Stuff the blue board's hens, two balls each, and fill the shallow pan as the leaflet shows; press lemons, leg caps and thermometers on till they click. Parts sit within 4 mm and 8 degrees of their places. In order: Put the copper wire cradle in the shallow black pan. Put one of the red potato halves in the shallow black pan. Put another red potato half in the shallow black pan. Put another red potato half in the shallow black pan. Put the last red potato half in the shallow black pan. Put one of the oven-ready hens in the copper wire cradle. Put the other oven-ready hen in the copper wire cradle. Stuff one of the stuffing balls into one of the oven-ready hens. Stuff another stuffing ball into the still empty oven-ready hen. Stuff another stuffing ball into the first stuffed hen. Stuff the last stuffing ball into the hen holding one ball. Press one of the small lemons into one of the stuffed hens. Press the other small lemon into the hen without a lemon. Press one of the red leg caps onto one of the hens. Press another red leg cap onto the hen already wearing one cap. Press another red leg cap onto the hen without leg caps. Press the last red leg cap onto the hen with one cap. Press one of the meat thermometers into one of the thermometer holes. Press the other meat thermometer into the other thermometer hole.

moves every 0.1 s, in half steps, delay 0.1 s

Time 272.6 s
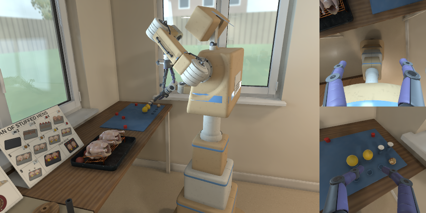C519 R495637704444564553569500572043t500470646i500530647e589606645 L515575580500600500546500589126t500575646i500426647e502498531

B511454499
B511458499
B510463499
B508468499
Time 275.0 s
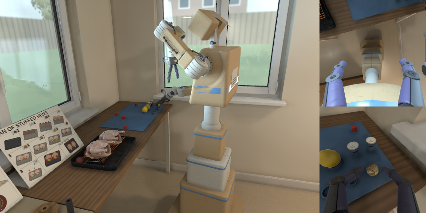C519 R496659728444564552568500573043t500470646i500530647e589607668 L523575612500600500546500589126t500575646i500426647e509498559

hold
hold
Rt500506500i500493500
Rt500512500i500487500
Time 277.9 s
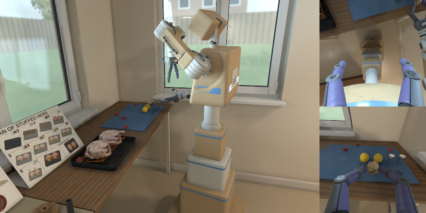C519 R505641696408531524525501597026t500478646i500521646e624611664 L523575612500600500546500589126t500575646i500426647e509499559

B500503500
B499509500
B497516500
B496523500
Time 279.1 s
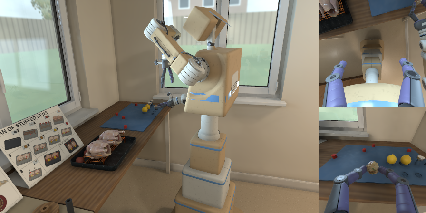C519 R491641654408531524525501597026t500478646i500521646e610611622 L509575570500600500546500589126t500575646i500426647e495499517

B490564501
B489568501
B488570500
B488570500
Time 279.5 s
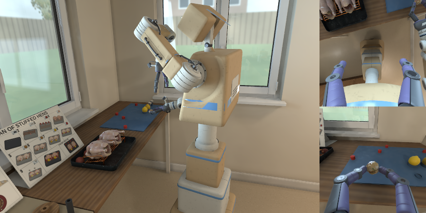C519 R482641626408531523525501597026t500478646i500521646e600611594 L500576542500600500546500589126t500575646i500426647e486499489

B489569500
B489569500
B489567501
B489566501
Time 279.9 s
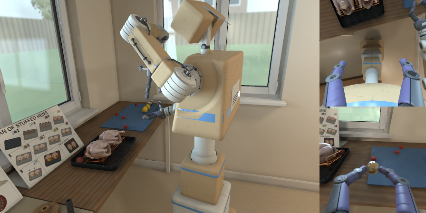C519 R473641600408531523525501597026t500478646i500521646e593611572 L491575516500600500546500589126t500575646i500426647e479499467

B489565500
B490560500
B491557500
B491553500
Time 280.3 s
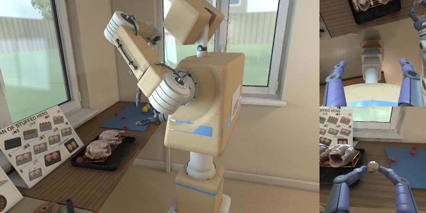C519 R463641570408531523525501597026t500478646i500521646e582611539 L482575486500600500546500589126t500575646i500426647e468499434

B492547500
B493543501
B494537501
B495531500
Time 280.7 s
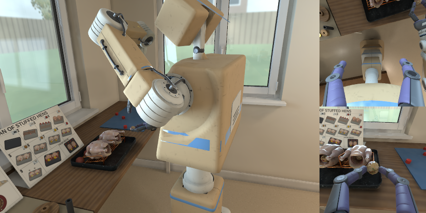C519 R457641551408531523525501597026t500478646i500521646e576611521 L476575467500600500546500589126t500575646i500426647e462499415

B496526500
B497518500
B498511500
B499505500
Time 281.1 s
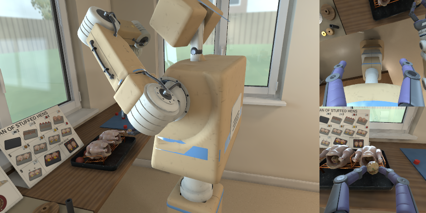C519 R454641543408531523525501597026t500478646i500521646e574611512 L473575459500600500546500589126t500575646i500426647e460499407

hold
hold
R485510494
R466522490
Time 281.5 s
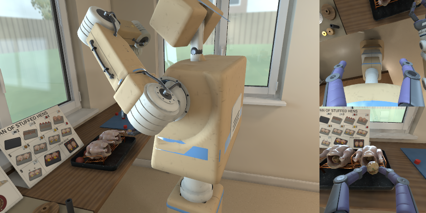C519 R453642543408531523525501597026t500478646i500521646e572611512 L473575460500600500546500589126t500575646i500426647e459499407

R455528491
R451530493
R454522500
R461512504
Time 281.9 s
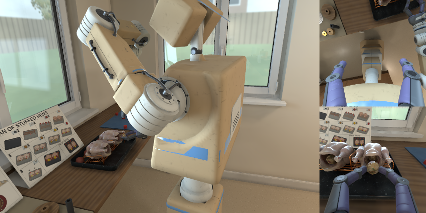C519 R443649542408531523525501597026t500478646i500521646e560613510 L473575459500600500546500589126t500575646i500426647e459499407

R471506507
R479502504
hold
R497498496
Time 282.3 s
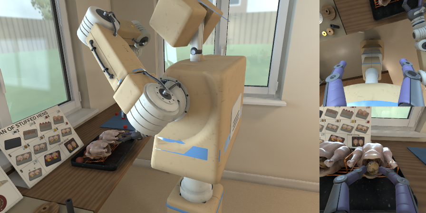C519 R438651544408531523525501597026t500478646i500521646e554612511 L473575459500600500546500589126t500575646i500426647e459499407

hold
R501496498
Ri500492498
R501498498t500505499i500494499
R504502497t500504499
R505504496i500495499
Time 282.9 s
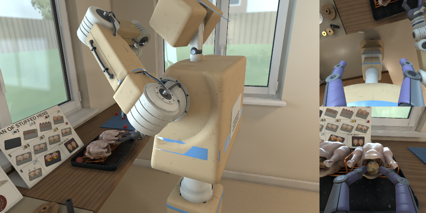C519 R438651544408531523525501597027t500478646i500522647e554612511 L473575459500600500546500589126t500575646i500426647e459499407

R505504496t500503499
R505504496i500496499
R504506497
R504504497t500503499
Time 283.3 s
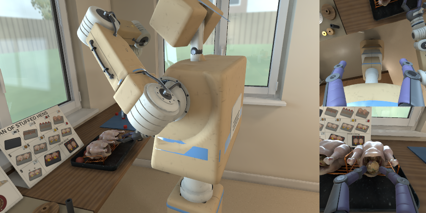C519 R439652543408531523525501597027t500478646i500522647e555612510 L473575459500600500546500589126t500575646i500426647e459499407

hold
Rt500501500i500497499
R498494499
R497492498t500502501i500498501
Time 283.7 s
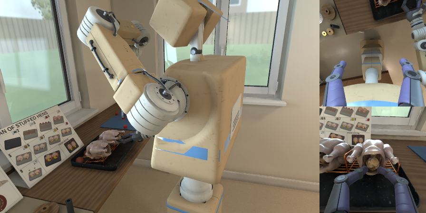C519 R439653543408531523525501597020t500481645i500518646e554612510 L473576459500600500546500589126t500575646i500426647e459499407

R496492500t500500501i500498500
R496492500
R497492498t500501500i500497499
R499492497
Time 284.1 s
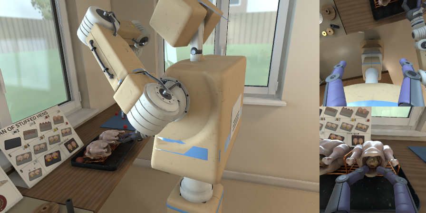C519 R438652544408531523525501597017t500482646i500516646e554612510 L473575459500600500546500589126t500575646i500426647e459499407

hold
Ri500502501
Ri500502501
R509494496t500496500i500505501
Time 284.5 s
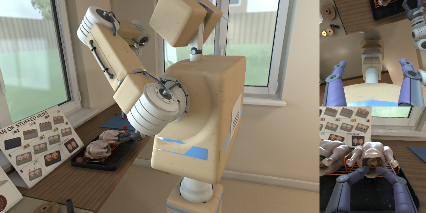C519 R438652544408531523525501597016t500483646i500516646e554612510 L473575459500600500546500589126t500575646i500426647e459499407

R526486490
R546478487501500498500t500495500i500505500
R562468487499502497500
R560462508496508491500t500491500i500510500
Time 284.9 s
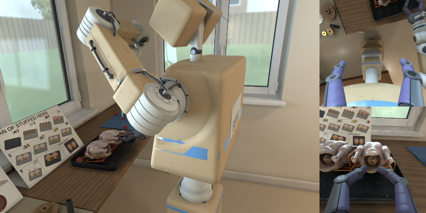C519 R447648542409533524525501597026t500478646i500520646e565613509 L473575459500600500546500589126t500575646i500426647e459499407

R540464555490518481500
R525466592484526471500t500491500i500510500
R516468607480530466500t500493500i500508500
R511470607481530464500t500492500i500508500
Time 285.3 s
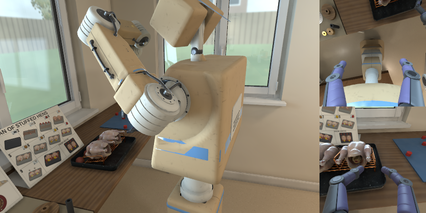C519 R454642559422552534542505591047t500468646i500531647e564610517 L473576459500600500546500589126t500575646i500426647e459499407

R511468612482530462500e420464565
R511468607483530465500t500496500i500505500e409454561
R512470598484528468500
R509474583486524472500
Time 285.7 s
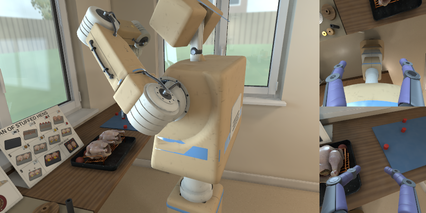C519 R457636584446574540562503578058t500462646i500537647e546601530 L473575459500600500546500589126t500575646i500426647e459498407

R506482556489516478500
R503486531493510487500
R503490511
R503494499
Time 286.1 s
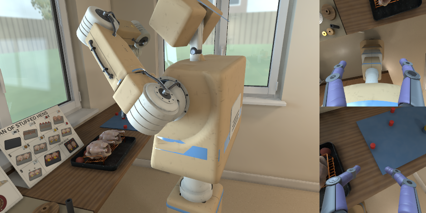C519 R458634593458582540569500573059t500462646i500538647e537594534 L473575459500600500546500589126t500575646i500426647e459498406

hold
hold
B501498500
B503493500
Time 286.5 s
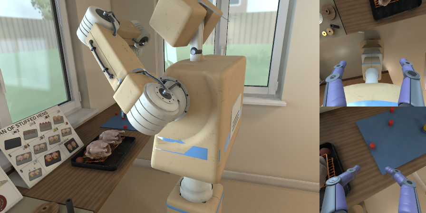C519 R458634593458582540569500572059t500462646i500538647e537594534 L473575459500600500546500589126t500575646i500426647e459498407

B506485500
B510475500
B513467501
B516460501
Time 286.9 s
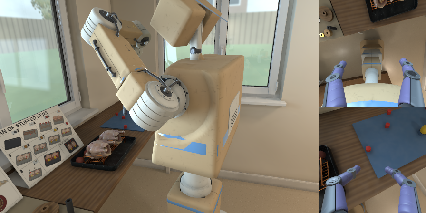C519 R459634603458582540569500573059t500462646i500538647e538594545 L474575470500600500546500589126t500575646i500426647e461499418

B519453500
B520448500
B522444501
R502494497500500500500 B525439501
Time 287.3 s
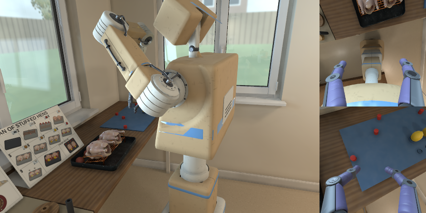C519 R461634627458581540569500573059t500462646i500538647e540594569 L476575494500600500546500589126t500575646i500426647e463498442

B525436500
B525435501
B525437501
B525439500
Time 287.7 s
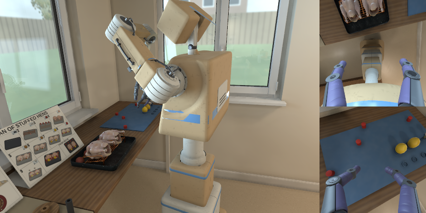C519 R463634658458582539569500573059t500462646i500538647e543594599 L479575525500600500545500589126t500575646i500426647e466498471

B523442500
B522446501
B520451501
B517457500
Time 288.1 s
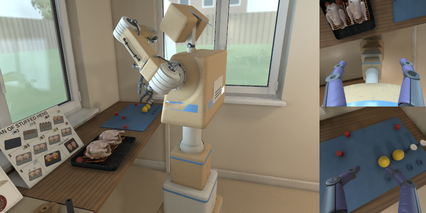C519 R465635683458582539568500573059t500462646i500538647e545594625 L481575550500600500545500589126t500575646i500426647e467498496

B513465500
B510473501
B507482501
B504490500
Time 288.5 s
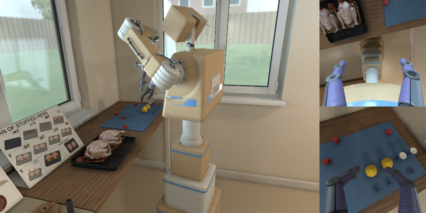C519 R466634696458582539568500573059t500462646i500538647e546594638 L483575563500600500545500589126t500575646i500426647e469498509

hold
hold
hold
hold
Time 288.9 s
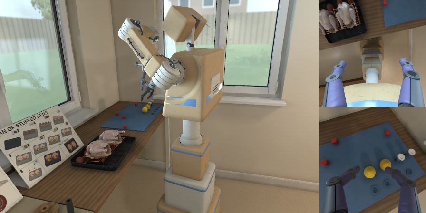C519 R466634696458582540568500573059t500462646i500538647e546594639 L483575563500600500545500589126t500575646i500426647e469498510

hold
hold
hold
R502498497
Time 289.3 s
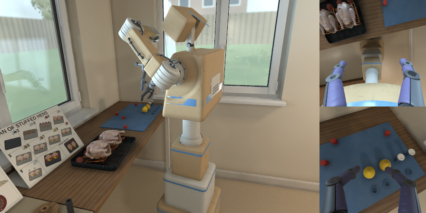C519 R466634697458582539568500573059t500462646i500538647e546594639 L483575563500600500545500589126t500575646i500426647e469498510

R501514494
R499534490
R496554486
R494566485
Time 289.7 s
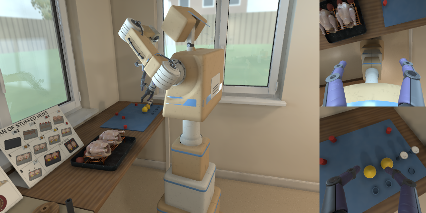C519 R466642695458582539568500573059t500462646i500538647e547595638 L483575563500600500545500589126t500575646i500426647e469498510

R496564486
R499556490
R499540493
R502526497
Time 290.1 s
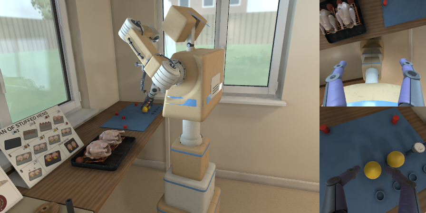C519 R465655694458582539568500573059t500462646i500538647e546597636 L483575563500600500545500589126t500575646i500426647e469498510

R502512497
hold
R502496497
Rt500506500i500494500
Rt500512500i500488500
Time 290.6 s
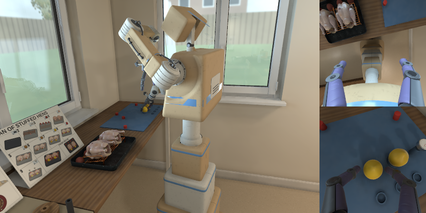C519 R465657694458582539568500573059t500462646i500538647e546597636 L483575563500600500545500589126t500575646i500426647e469498510

Rt500512500i500488500
Rt500503500i500495499
Rt500512496i500481494
Rt500522492i500466486
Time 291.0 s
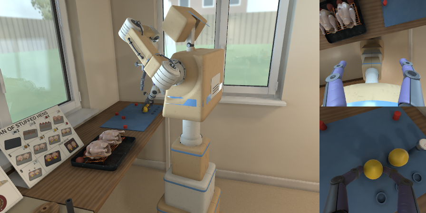C519 R465657694458582539568500573044t500470646i500531647e546597636 L483575563500600500545500589126t500575646i500426647e469498510

Rt500528489i500460482
Rt500526490i500461483
Rt500528490i500461483
hold
Rt500527490
R502492497
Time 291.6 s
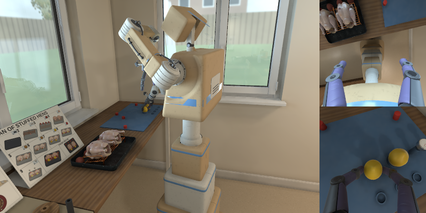C519 R465657694458582539568500573038t500473645i500528646e546597636 L483575563500600500545500589126t500575646i500426647e469498510

R502476497
R502456497500498500500
R500436488503494499500e507496508
R499426477509490500500e515500506
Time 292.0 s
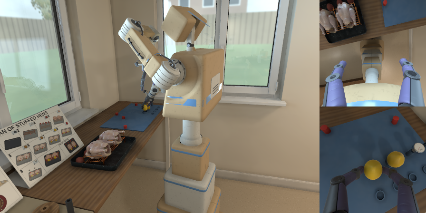C519 R465649693457581539567499574038t500473645i500528646e548597636 L483575563500600500545500589126t500575646i500426647e469498510

R499444449521476500500e536516497
R496468417531462501500e558524494
R496484401536454502500
R494490396538450501500
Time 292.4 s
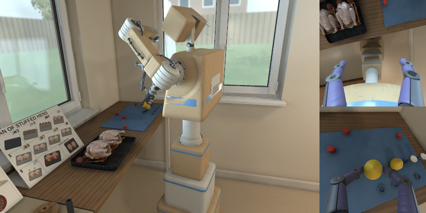C519 R464640678446572544547483587038t500473645i500528646e560601636 L483575563500600500545500589126t500575646i500426647e469498510

R493494398538450501500
R493496398537450503500
R495494399537450503500
R495492399539452504500e519492511
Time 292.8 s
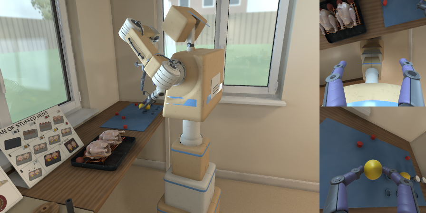C519 R462639656430560539513457589038t500473645i500528646e570600638 L483575563500600500545500589126t500575646i500426647e469499510

R494492400539452504500
R495492403539452504500
R494492400540450502500
R493492402538452501500
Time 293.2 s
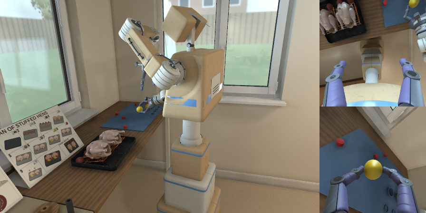C519 R460638635417548527484432572038t500473645i500528646e572600638 L483575563500600500545500589126t500575646i500426647e469499510

R492492399537452503500
R493490402539450504500
R493490402540450502500e483496502
R493490402540450502500e477496503
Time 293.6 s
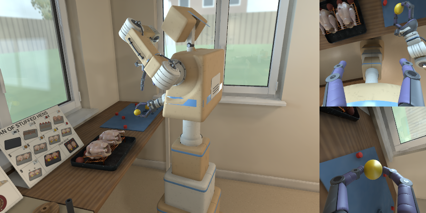C519 R458636613409542508464415539038t500473645i500528646e570601637 L483575563500600500545500589126t500575646i500426647e469498510

R492490404537452503500e473498503
R493490402537452503500e467496502
R493490402538452501500
R491490401538450501500
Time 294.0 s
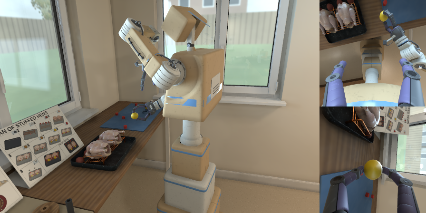C519 R456635591410541487459409498038t500473645i500528646e563601636 L483575563500600500545500589126t500575646i500426647e469498511

R492490404538452501500
R492490404538452501500
R491490406537452500500
R492490415534456501500
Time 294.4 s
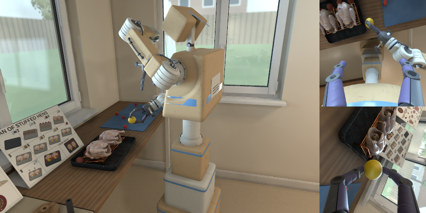C519 R454633570418547468468415458038t500473645i500528646e551599635 L483575563500600500545500589126t500575646i500426647e469498511

R493490434527466501500
R496492454519478499500e453484494
R500494475510488499500e470488500
Re488494500
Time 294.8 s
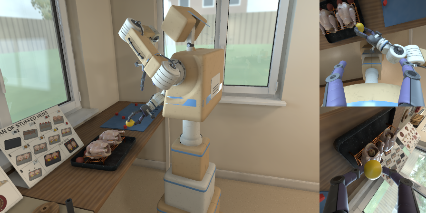C519 R453633559424552461478423441038t500473645i500528646e542597633 L483576563500600500545500589126t500575646i500426647e469499511

hold
hold
hold
R499498497
B499502499
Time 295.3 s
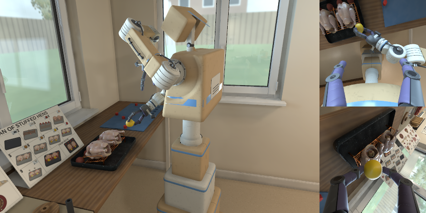C519 R453633559424552461478423441038t500473645i500528646e541597633 L483575563500600500545500589126t500575646i500426647e469499511

B496510495
B492521491
B489531487
B486540483
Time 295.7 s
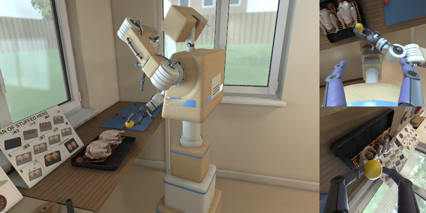C519 R453633553423552462476423441038t500473645i500528646e543597624 L483575556500600500547500588126t500575646i500426647e467498503

B483548479
B481551478
B480554477
B481554477
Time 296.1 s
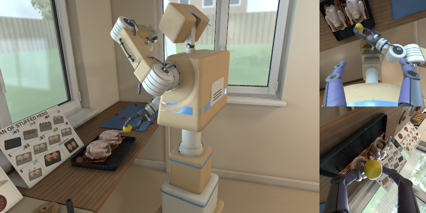C519 R451633535421552468472423443038t500473645i500528646e546597601 L482575537500600500553500585126t500575646i500426647e463498485

B482551478
B484544481
B486538484
B489529488
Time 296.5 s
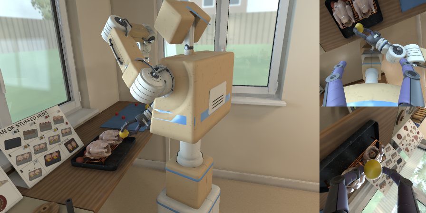C519 R449633519419552473469423445038t500473645i500528646e548597579 L479575519500600500558500581126t500575646i500426647e458499469

B493517493
hold
hold
hold
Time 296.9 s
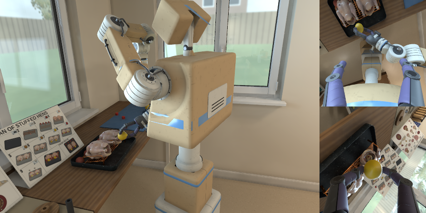C519 R448633516419552474468423445038t500473645i500528646e548596575 L479576515500600500559500581126t500575646i500426647e457499466

hold
hold
hold
hold
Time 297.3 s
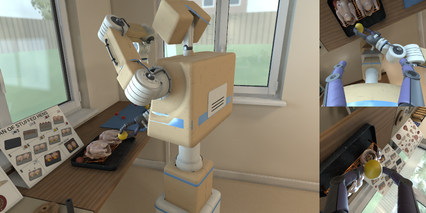C519 R449633516419552473468423445038t500473645i500528646e548597575 L479575515500600500559500581126t500575646i500426647e457498466

hold
L487504511506498501500t500495500i500505500e493500496
L468512524513498501500t500489500i500511500e484502491
L449522538520496502500t500488500i500512500e469512490
